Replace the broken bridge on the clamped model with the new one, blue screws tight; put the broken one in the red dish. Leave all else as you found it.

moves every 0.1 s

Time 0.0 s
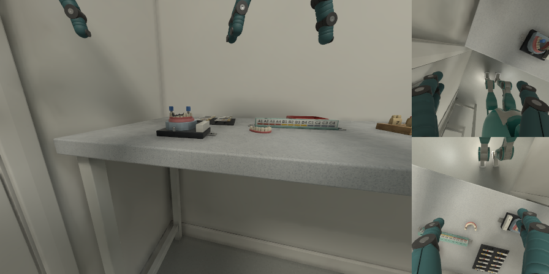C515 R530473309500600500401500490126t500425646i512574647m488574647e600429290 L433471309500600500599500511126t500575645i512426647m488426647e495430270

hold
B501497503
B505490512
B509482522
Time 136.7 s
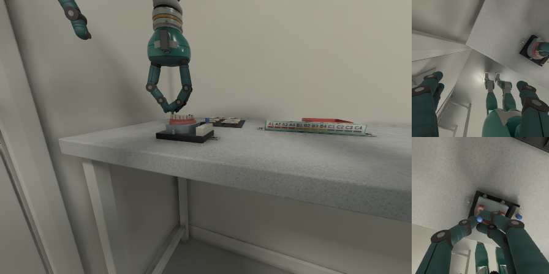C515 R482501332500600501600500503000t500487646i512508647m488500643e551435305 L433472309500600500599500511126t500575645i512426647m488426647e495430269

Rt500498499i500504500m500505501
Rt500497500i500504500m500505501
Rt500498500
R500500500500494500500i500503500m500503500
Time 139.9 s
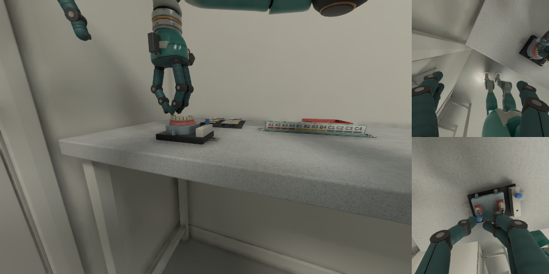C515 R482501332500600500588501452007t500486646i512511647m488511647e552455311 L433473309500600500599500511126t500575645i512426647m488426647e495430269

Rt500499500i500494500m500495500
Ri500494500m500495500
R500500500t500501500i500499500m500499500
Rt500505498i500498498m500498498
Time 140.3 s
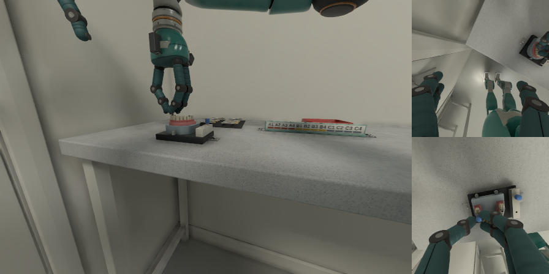C515 R482501332500600501589501454005t500485646i512507647m488507647e552455311 L433473309500600500599500511126t500575645i512426647m488426647e495430269

R499500500500506500500t500509496i500496497m500496497
R499500501500527500500t500507497m500497498
R499500501499548500500t500506498m500498499
R499500501499556500500i500495498m500499500e500495499
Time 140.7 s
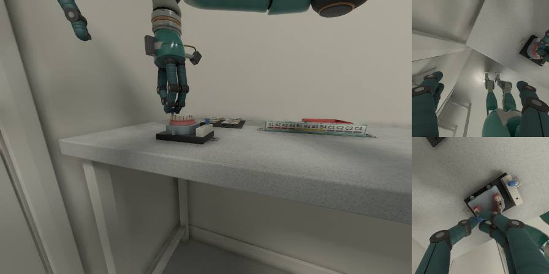C515 R481501332500600500556500417001t500487645i512507646m488504644e552455311 L433473309500600500599500511126t500575645i512426647m488426647e495430269

R499500502499558500500t500506498
R500499502500559500500t500507498i500494498m500498500
R501500502500559500500t500508497i500493497m500497499e501493499
R501500503499559500500t500509496i500492496
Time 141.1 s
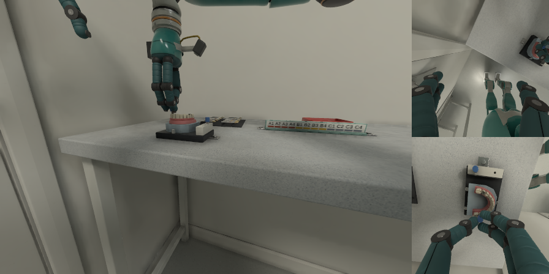C515 R481501333499600501484501401000t500489645i512507646m488502644e552452311 L433472309500600500599500511126t500575645i512426647m488426647e495430269

R501500502499559500500i500491496m500497498
R502500502499559500500i500489496m500497499e502494499
R502500501499559500500t500508497
R502500501500559500500
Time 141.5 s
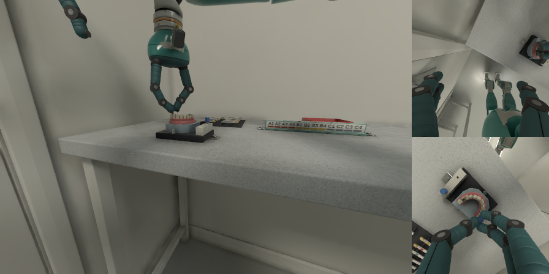C515 R482501334499600500408500461000t500490644i512508647m488500644e552450310 L433472309500600500599500511126t500575645i512426647m488426647e495430269

R503500501500558500500e502495500
R503500501499558500500
R503500501499558500500e502493498 Le500499499
R503500500499558500500
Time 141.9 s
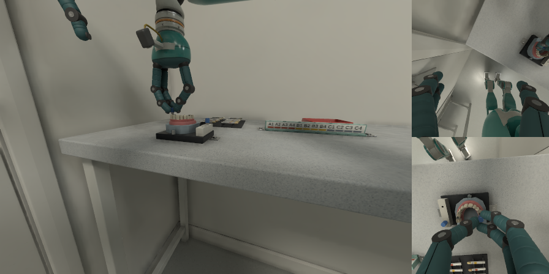C515 R483501334499600500411499546000t500490644i512508647m488500644e553448310 L433472309500600500599500510126t500575645i512426647m488426647e495429269

R503500500500559499500e502493498
R503500500500559499500
R503500499500559500500e501491498
R503500499500559500500
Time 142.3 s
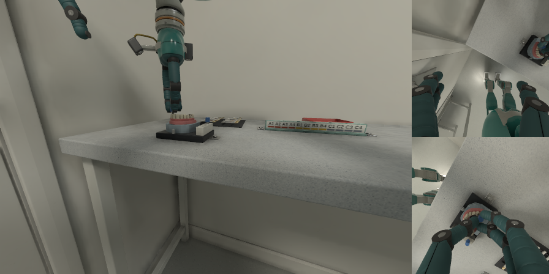C515 R483501333499600501479499598000t500490645i512508647m488500644e553444309 L433472309500600500599500511126t500575645i512426647m488426647e495429269

R503500499499558500500e502490497
R502500498499558500500
R502501498499559500500
R501501498499559499500e498490496
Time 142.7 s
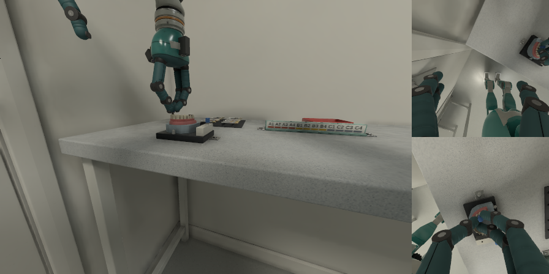C515 R483501332499600501553500585000t500490645i512508647m488500644e553441308 L433472309500600500599500511126t500575645i512426647m488426647e495429269

R501500498499559499500
R500500498500558499500
R500501498500553500500t500506497i500492496e497490496
R500501498499534500500t500502499i500498499m500499500
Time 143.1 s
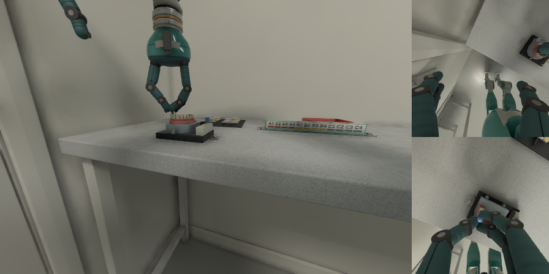C515 R482501332499600501600500510000t500488645i512507646m488499643e552436306 L433472309500600500599500511126t500575645i512426647m488426647e495429269

R501500498499515500500t500499500i500501500m500501500
Rt500499500i500503500m500503500
Rt500498499i500504500m500505500
Rt500497499i500505500m500506500
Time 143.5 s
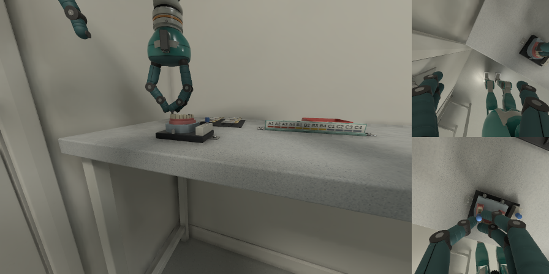C515 R482501332500600500600500502003t500485645i512510647m488502643e551436306 L433472309500600500599500511126t500575645i512426647m488426647e495429269

hold
R500500500500494500500t500498500i500503500m500504501
R501500501500473500500t500501501i500503500m500507502
R502500501500453500500t500501501m500507503
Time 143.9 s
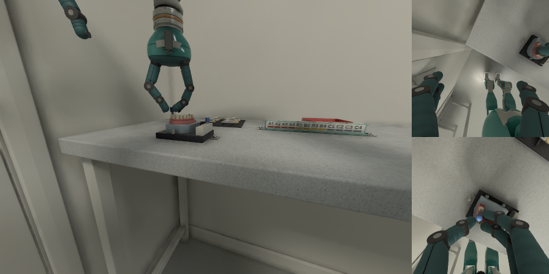C515 R483501332500600500595500530010t500484645i512514647m488508645e552437306 L433472309500600500599500511126t500575645i512426647m488426647e495429269

R502500501501443500500m500507502e505508503
R502500502501442500500
R502500502501441500500
R501500502500441500500e501508503
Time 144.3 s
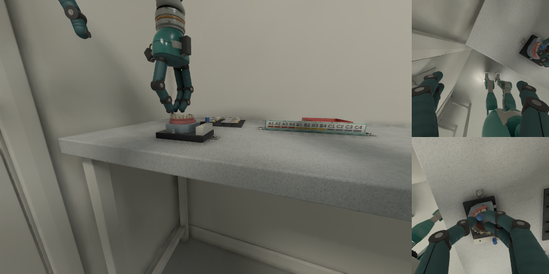C515 R483501332499600501538500592012t500485645i512515647m488514646e554441308 L433472309500600500599500511126t500575645i512426647m488426647e495429269

R501500503500441500500
R500500503500441500500
R499501502501442500500e500507502
R499500502501442500500
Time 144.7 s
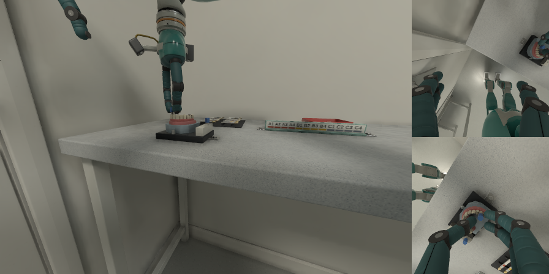C515 R483501333499600501453499588013t500485645i512515647m488514646e554445309 L433472309500600500599500511126t500575645i512426647m488426647e495429269

R499500502500442500500
R498501501500441500500
R497500501501441500500e498506501
R497500501501441500500
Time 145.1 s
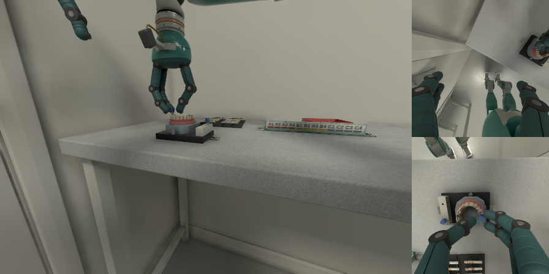C515 R482501334500600501402499520013t500485645i512515647m488514646e553448310 L433472309500600500599500511126t500575645i512426647m488426647e495429269

R498500500501442500500e497505502
R498500499500441500500
R498499499500441500500e499502500
R498500499501442500500
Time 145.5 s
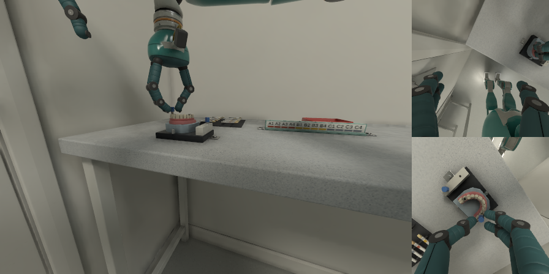C515 R482501334499600500422500437013t500485645i512515647m488514646e552450310 L433472309500600500599500511126t500575645i512426647m488426647e495429269

R498500498501441500500
R499500498501441500500
R499500498501441500500e499504501
R500500497501442500500
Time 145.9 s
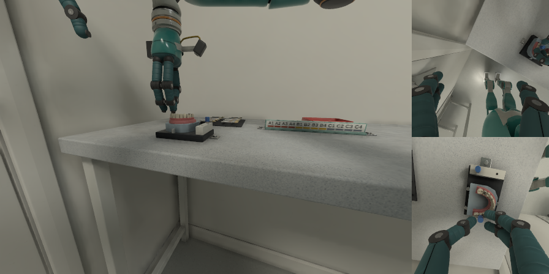C515 R481500333500600501499501400013t500485645i512515647m488514646e551452311 L433472309500600500599500511126t500575645i512426647m488426647e495429269

R500500497500441500500e501501500
R501500498500441500500
R501500498501442500500
R502501499501447500500t500505500i500495500m500496501
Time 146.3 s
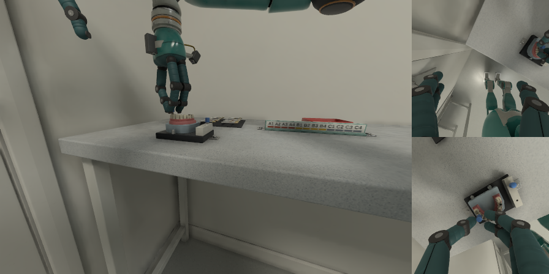C515 R481501332500600501570501428013t500485645i512515647m488514646e552454311 L433472309500600500599500511126t500575645i512426647m488426647e495429269

R501500500500466500500
R501500499500485500500t500501500i500495500m500496500
Ri500494500m500494500
R501500500500499500500i500494500m500494500
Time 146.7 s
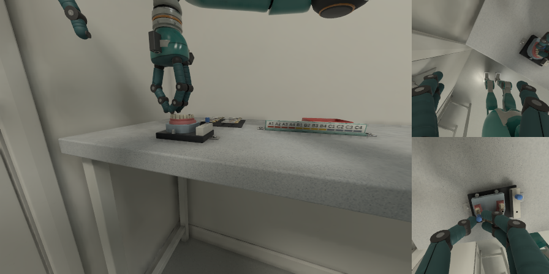C515 R482501332500600501589501454006t500485646i512509647m488509647e552455311 L433472309500600500599500511126t500575645i512426647m488426647e495429269

Ri500494500m500494500
Rt500505498i500498498m500499498
R499500500500506500500t500509496i500497497m500498497
R499500501500527500500t500513495i500494496m500496497e500494499
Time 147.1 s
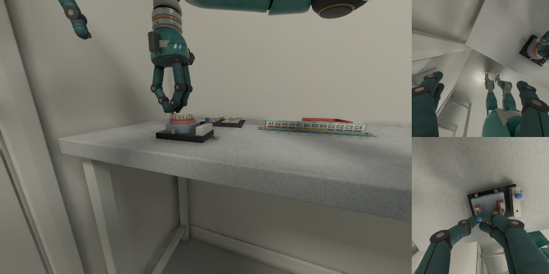C515 R481501332500600500585501447001t500487645i512507646m488504645e552455311 L433472309500600500599500511126t500575645i512426647m488426647e495429269

R499500501500548500500
R499499502499558500500t500508497m500498499
R500499502499559500500t500509496i500492496m500498499
R500499502499558500500t500510496i500491496m500498499e499494499
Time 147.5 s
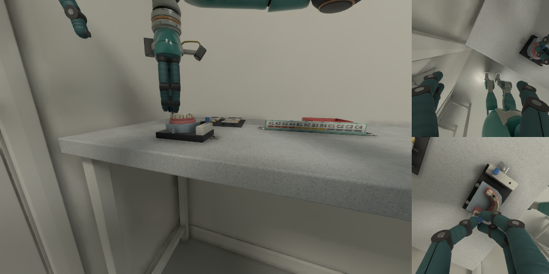C515 R481501333499600500516501401000t500489645i512507646m488501643e551454311 L433472309500600500599500511126t500575645i512426647m488426647e495429269

R501499502499558500500
R501499502500559500500
R502499502500559499500i500490496e499494499
R502499501499559500500
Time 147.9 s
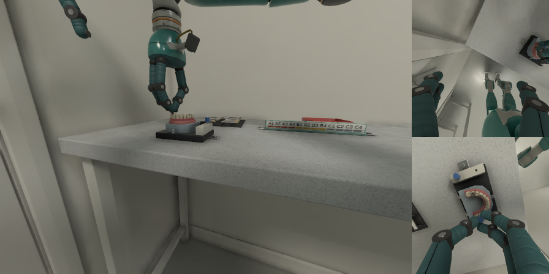C515 R481501334500600501434501425000t500490645i512508647m488501643e551451310 L433472309500600500599500511126t500575645i512426647m488426647e495429269

R502500501499559500500e502493499
R502500501499559500500
R502499501500559500500i500488495m500498500
R503500500500559500500e503493498
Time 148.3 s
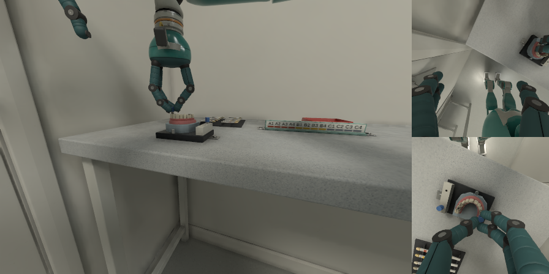C515 R482501334500600500400500503000t500490645i512508647m488500644e552449310 L433472309500600500599500511126t500575645i512426647m488426647e495429269

R503500500500559500500
R503500500500559500500
R503500500499559500500e502492498
R503500500499559500500
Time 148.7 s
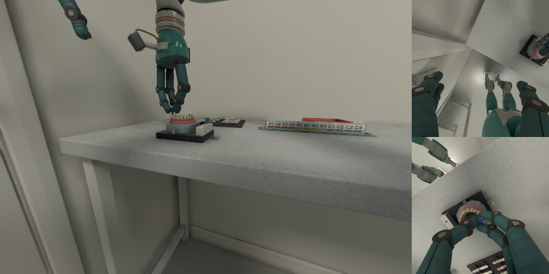C515 R483501333499600500439499579000t500490645i512508647m488500644e553446309 L433472309500600500599500510126t500575645i512426647m488426647e495429269

R503500499500559500500
R502499499500559499500i500489496e501491497
R502500499499558500500
R502500498499559500500i500488495
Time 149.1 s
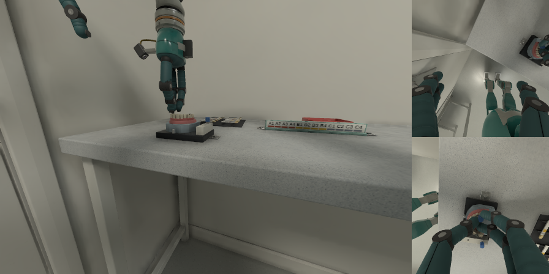C515 R483501333499600501522500597000t500490645i512508647m488500644e553443309 L433472309500600500599500511126t500575645i512426647m488426647e495429269

R502500498499559500500e500490497
R501500498499559499500
R501500498499559499500
R500500498500558499500e496490496
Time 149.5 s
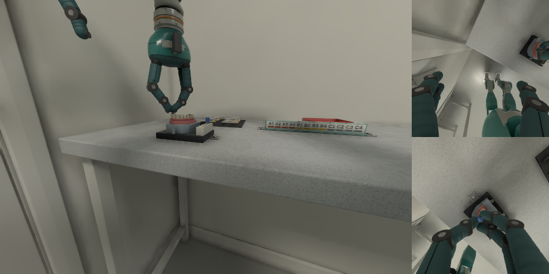C515 R482501332499600500589500545000t500489645i512507647m488500644e553439307 L433472309500600500599500511126t500575645i512426647m488426647e495429269

R500500498500554500500t500506497i500492496
R501500498500535500500t500502499i500498499m500500499
R501500498499514500500t500499500i500501500m500501500
R501500499499504500500t500499499i500503500m500503500
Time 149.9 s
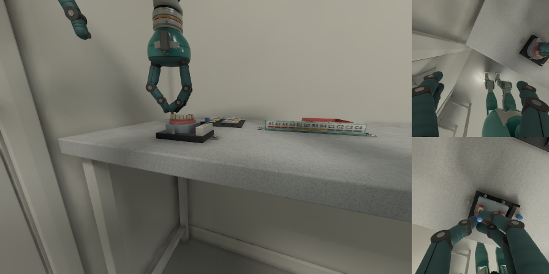C515 R482501332499600501600501503000t500487645i512508647m488500643e552437306 L433472309500600500599500511126t500575645i512426647m488426647e495429269

Rt500498500i500504500m500505501
Rt500497500i500506500m500507501
Rt500496500m500510502
R500500500500494500500m500509502
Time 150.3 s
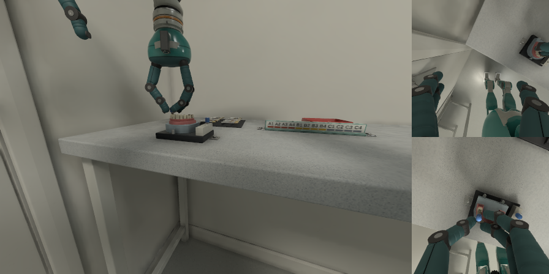C515 R482501332499600500600501503010t500483645i512514647m488508645e552437306 L433472309500600500599500511126t500575645i512426647m488426647e495429269

R501500500500473500500t500501500m500507502e501500500
R502500500501452500500t500502500m500505501
R502500501501443500500m500503501
R502500502500441500500
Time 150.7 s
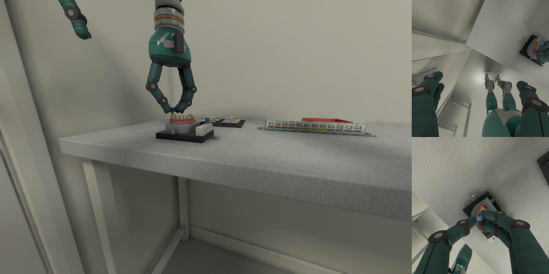C515 R483501332500600501574500568012t500484645i512515647m488514646e553439307 L433472309500600500599500511126t500575645i512426647m488426647e495429269

R502500503500442500500e503509503
R501500503501442500500
R500500502501441500500
R500501502500441500500e500507502
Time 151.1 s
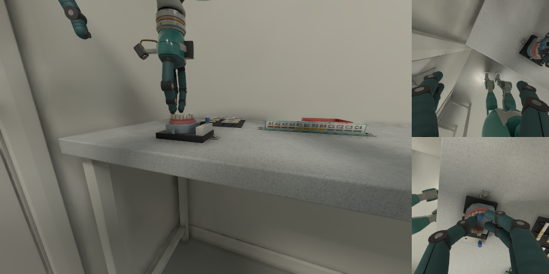C515 R483501333499600501506499600012t500485645i512515647m488514646e554444309 L433472309500600500599500511126t500575645i512426647m488426647e495429269

R500500502500442500500
R499500502501441500500
R498501502501441500500
R498500502501441500500e497504501
